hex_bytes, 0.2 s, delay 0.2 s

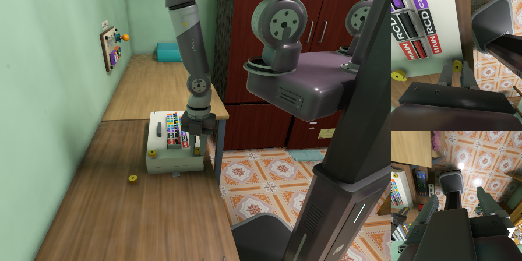R 337 132 1031, 0 100 0, 89 0 46, 94. L 15 427 593, 1 100 0, 97 -1 -23, 23. Base. Camera 502, 1 52 86, 100 -2 0

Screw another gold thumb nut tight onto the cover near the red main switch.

8008008008008008000008008008007FF7F9D3BFFF800800800
